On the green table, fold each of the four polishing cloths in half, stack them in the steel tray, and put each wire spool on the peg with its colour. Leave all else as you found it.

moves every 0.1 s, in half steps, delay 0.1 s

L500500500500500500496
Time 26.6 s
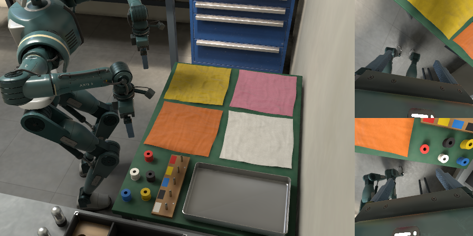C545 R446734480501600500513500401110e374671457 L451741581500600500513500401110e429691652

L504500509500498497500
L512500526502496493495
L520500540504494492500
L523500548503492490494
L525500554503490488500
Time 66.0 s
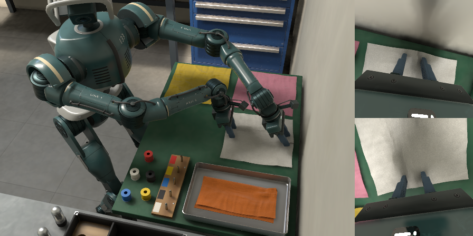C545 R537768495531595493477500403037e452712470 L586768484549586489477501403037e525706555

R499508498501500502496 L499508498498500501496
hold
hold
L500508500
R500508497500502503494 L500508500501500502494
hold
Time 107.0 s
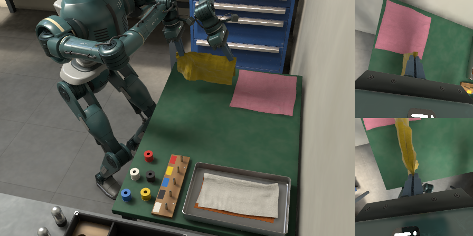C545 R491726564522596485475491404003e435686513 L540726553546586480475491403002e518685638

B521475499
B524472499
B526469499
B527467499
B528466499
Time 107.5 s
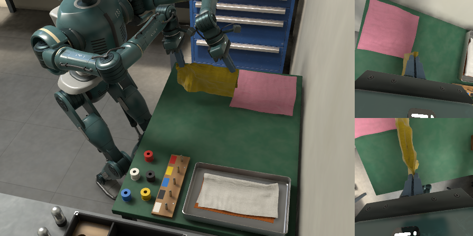C545 R491726545522596485475491404003e435686494 L540726533546586480475491404002e519685619

B529464498
B531463498
B531463498
B531463499
B531463499
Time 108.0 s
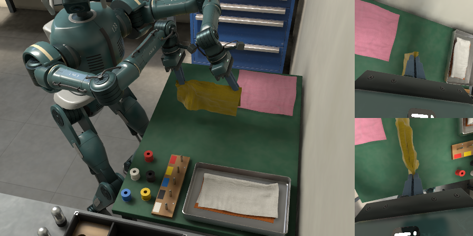C545 R491726521522596485474491404003e435686468 L540726509546586480474491404002e519685592

B531463499
B530464498
B528466498
B526468499
B524470499
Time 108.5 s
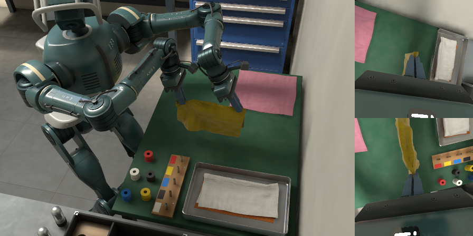C545 R492726492522596485474491404003e435686442 L540726480546586480474491404002e520685566

B522473499
B520477499
B517480499
L500500500 B514483499
B511486499
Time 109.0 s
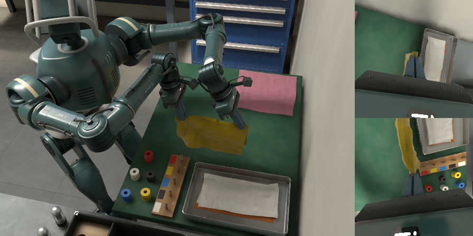C545 R492726473522596485473491404003e435686423 L540726461546586480474491404002e520685547

B508491500
B504495500
hold
hold
hold
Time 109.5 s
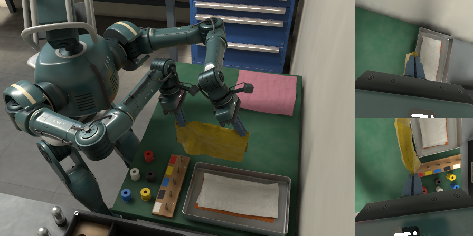C545 R491726467522596485473491404003e434686418 L539726455546586479473491404002e520685541

hold
hold
hold
hold
hold
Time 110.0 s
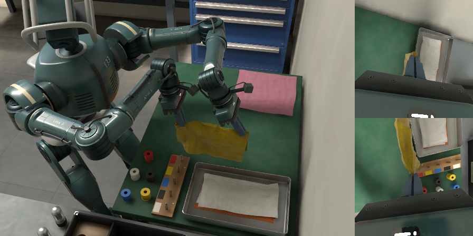C545 R491726468522596485473491404003e434686418 L539726455546586479473491404002e520685541

hold
hold
R509500486498500501500 L510500487498500501500
R521500472496500501500 L521500472496500501500
R527500460494500502500 L529500461494500502500
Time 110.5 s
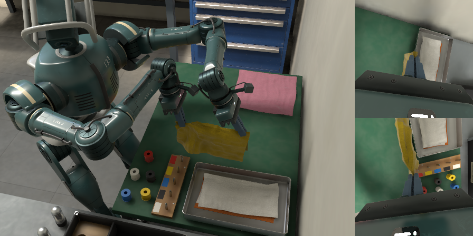C545 R492726466522596484473491404003e434686418 L540726454546586479474491404002e520685540

R528500457494500502500 L529500459493500500500
R531500455492500503500 L531500455493500500500
R533500451492500503500 L531500452491498502500
R532500446491498502500 L531500447491498502500
R530500443491498502500 L530500446491500502500
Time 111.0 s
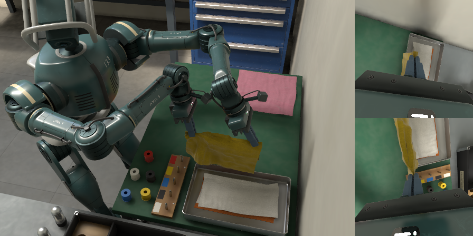C545 R500726454519596479474484405003e434686417 L548726442545586474475485405002e518686531

R527500443490500503500 L528500444491500502500
R524502442490500503500 L527500445488500501500
R520502443490498503500 L521500445488500501500
R516500444491498504500 L517500445491498502500
R511500444491500504500e495490496 L511500444491498502500
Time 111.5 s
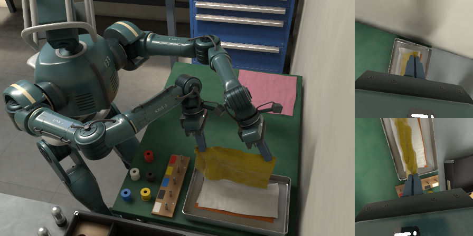C545 R507726440517594472475476406003e434685417 L555726428543584468475477406002e514688518

R508502447490500503500 L506502448488500501500
R502502449491500502500 L501502452488500501500
R497502452492500503500 L498502454491498502500
R492506456491500504500 L494506455491498502500
R492510459490500503500 L492512459491500502500
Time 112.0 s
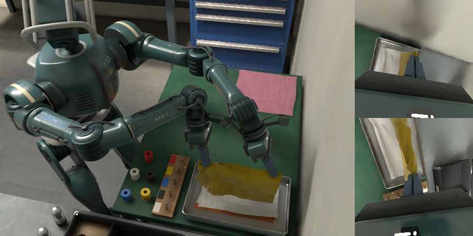C545 R508726425514592464477468408003e432684415 L557726414542582461477468408002e507690504

R491518462491500502500 L493518463490500503500
R492526466491500502500 L492524466491500502500
R493528470491500502500 L493526470493500500500
R493522478494500502500 L495522476493500500500
R496512488 L495512486
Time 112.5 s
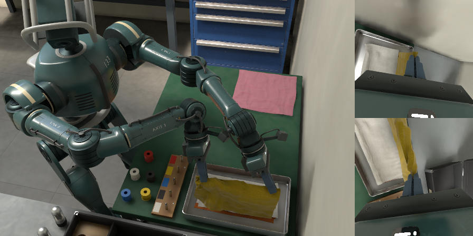C545 R506731415512589456477460411003e430687411 L555731404540580455478460411002e501694496

R499504496
L500500500
hold
hold
hold
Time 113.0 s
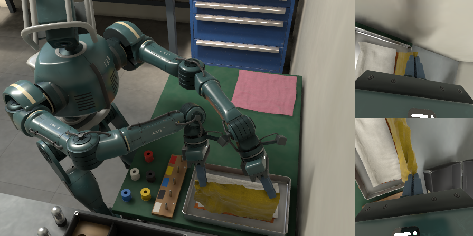C545 R506733412512589455478458412003e429688411 L554733401540578453478458412002e500695495

hold
hold
hold
hold
hold
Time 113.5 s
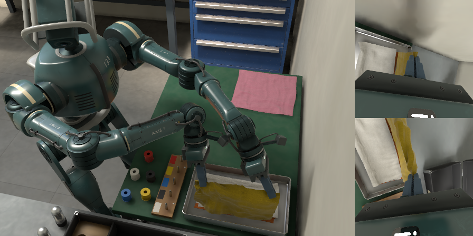C545 R506733412512589455478458412003e429688411 L554733401540578453478458412002e500695495

hold
hold
hold
hold
hold
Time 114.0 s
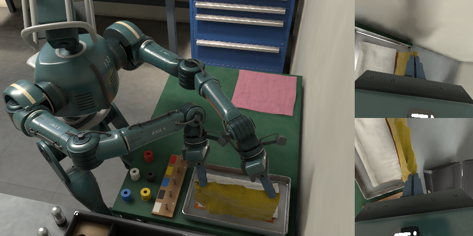C545 R506733412512589455478458412003e429688411 L554733401540578453478458412002e500695495

hold
hold
R500508500 L500508500
R500516503 L501516502
R500520503 L502520503
R501520504 L501520504
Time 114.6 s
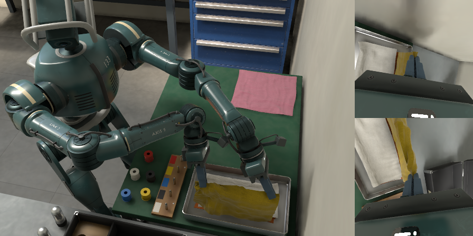C545 R505735412512589455478458412003e430688411 L554735401540578453478458412002e500696495

R502520509 L502520509
R504520515 L505520514
R505518521 L505518521
R505518524 L506518525
R506518525e511504514 L506518525
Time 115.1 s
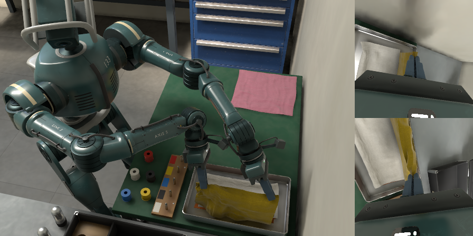C545 R506740415512589455478458412003e431691412 L555740404540578453478458412002e504698500

R507518527e513500518 L506518525
R506518528 L507520527
R506518528 L507520527
R506522525 L506522525
R506524525 L506522525
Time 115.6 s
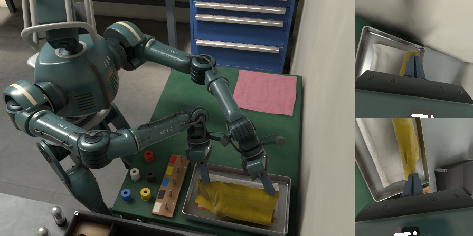C545 R508746423512588455478458412003e434693416 L557746412540578453478458412002e510701509

R505524526 L506522525
R505522524 L506522525
R505522524 L505524524
R505522524 L507522522
R505520524 L507522522
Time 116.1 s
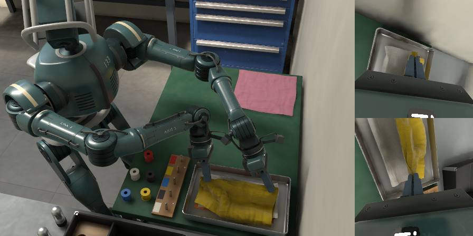C545 R510752429511588455478458412003e437697421 L558752419540578453478458412002e514704516

R504520522 L507522522
R504520522500498500500 L505520521
R505518521 L504516519
R506514518 L504514519
R503514518 L506514518
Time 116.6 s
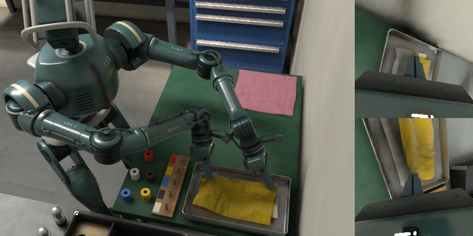C545 R511758436512588455478458412003e440700425 L560758424540578453478458412002e516706522

R502512516 L505512516
R502508513 L502510513
R502504509
L501502502
hold
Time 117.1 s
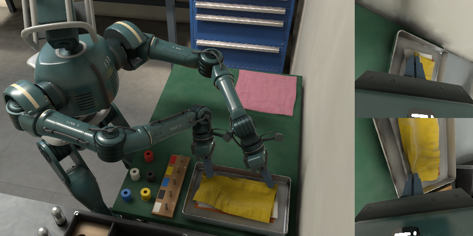C545 R512760439512588455478458412003e441702428 L561760428540578453478458412002e517707526

R500500500
R500500500500500500511 L501498502500500500512
R500498500
R500498500500500500518 L502496499500500500522
R500496500
R500496500 L500496500
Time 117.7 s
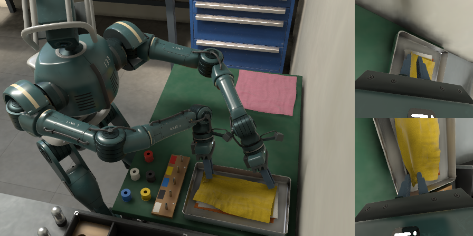C545 R512760439512588455478458412023e441702428 L561760428540579453478458412020e517707526

hold
R500496500 L500496500
R500490503 L500490503
R499484506 L498482507
R500476510500500500503 L498476511498500501503
